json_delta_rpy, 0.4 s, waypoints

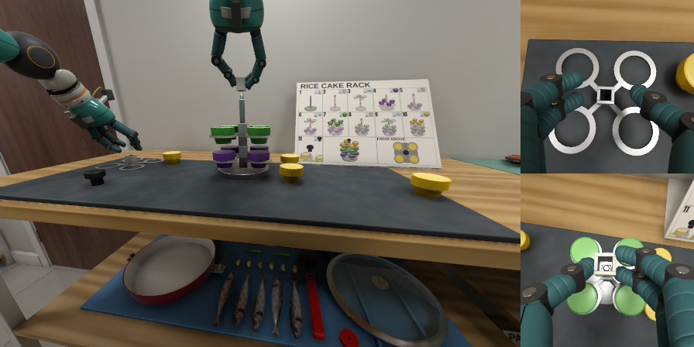R 624 -15 226, 61 -5 -79, -5 -100 3, 16, tips 0 -19 146, 12 15 146, -12 14 147. L 738 320 67, 60 -18 -78, -29 -96 0, 44, tips 0 30 145, 12 -30 147, -12 -30 147. Camera 193 -10 142, 95 -10 -30, -11 -99 0

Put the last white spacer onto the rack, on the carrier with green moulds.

{"right": {"position": {"x": -0.5, "y": 0.0, "z": -7.0}, "grip": 0.01, "thumb": {"thumb_x": 0.0, "thumb_y": 6.0, "thumb_z": -2.1}, "index": {"index_x": 0.0, "index_y": -5.1, "index_z": -1.7}, "middle": {"middle_x": 0.0, "middle_y": -6.0, "middle_z": -2.0}}, "left": {"position": {"x": 0.0, "y": 0.0, "z": -0.2}, "thumb": {"thumb_x": 0.0, "thumb_y": 1.0, "thumb_z": 0.0}, "index": {"index_x": 0.0, "index_y": 0.0, "index_z": 0.1}, "middle": {"middle_x": 0.0, "middle_y": 1.0, "middle_z": 0.0}}}
